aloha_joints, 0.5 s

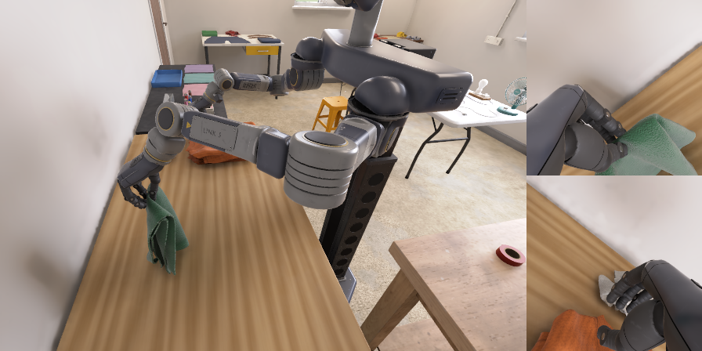R joints 82 65 -83 106 52 -63 22, 500 -353 983, 9 0 -100, 100 -1 9, 30, tips 15 25 124, 21 69 125, 4 69 125, -12 70 122, -27 71 109. L joints 38 102 -95 83 75 -60 49, 617 160 1071, 0 0 -100, -100 6 0, 3, tips 14 -34 125, 22 -51 126, 3 -53 126, -13 -49 122, -28 -49 109. Torso joints 616. Base. Camera 448 661 1507, -19 -76 -62, -98 22 4
[0.659, 1.779, -1.654, 1.447, 1.309, -1.048, 0.861, 0.03, 0.014, -0.034, 0.125, 0.022, -0.051, 0.126, 0.003, -0.053, 0.126, -0.013, -0.049, 0.122, -0.028, -0.049, 0.109, 1.434, 1.134, -1.452, 1.845, 0.914, -1.099, 0.380, 0.31, 0.015, 0.025, 0.124, 0.021, 0.069, 0.125, 0.004, 0.069, 0.125, -0.012, 0.070, 0.122, -0.027, 0.071, 0.109, 0.616, 0.000, 0.000, 0.000]

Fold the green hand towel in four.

[0.637, 1.508, -1.336, 1.446, 1.041, -1.308, 0.746, 0.00, 0.018, -0.067, 0.112, 0.019, -0.032, 0.118, 0.004, -0.042, 0.121, -0.012, -0.047, 0.121, -0.028, -0.049, 0.109, 1.433, 1.138, -1.448, 1.846, 0.919, -1.103, 0.380, 0.31, 0.015, 0.025, 0.124, 0.021, 0.070, 0.125, 0.004, 0.069, 0.125, -0.013, 0.069, 0.121, -0.027, 0.071, 0.109, 0.614, 0.000, 0.000, 0.000]
